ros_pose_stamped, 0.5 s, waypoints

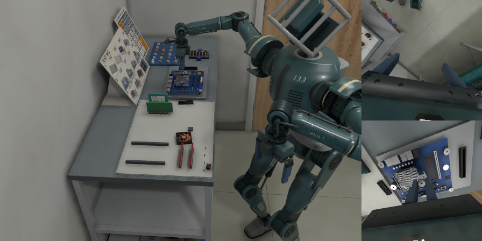R 202 -672 972, 0 0 -100, -64 -77 0, 18. L 413 263 1115, 0 0 -100, 0 100 0, 110. Base. Camera 1015 811 1916, -37 -70 -62, -87 50 -4
right_pose: {position: {x: 0.2018, y: -0.6716, z: 0.9715}, orientation: {x: 0.941, y: -0.339, z: 0.000, w: 0.001}}
right_gripper: {position: 0.0182}
left_pose: {position: {x: 0.4128, y: 0.2625, z: 1.1146}, orientation: {x: 0.000, y: -1.000, z: 0.000, w: 0.000}}
left_gripper: {position: 0.1100}
base: {forward: 0.0000, left: 0.0000, turn_left: 0.000}

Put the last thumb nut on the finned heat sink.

right_pose: {position: {x: 0.1961, y: -0.6746, z: 0.9606}, orientation: {x: 0.949, y: -0.315, z: 0.000, w: 0.001}}
right_gripper: {position: 0.0003}
left_pose: {position: {x: 0.4130, y: 0.2624, z: 1.1146}, orientation: {x: 0.000, y: -1.000, z: 0.000, w: 0.000}}
base: {forward: 0.0001, left: 0.0001, turn_left: 0.000}
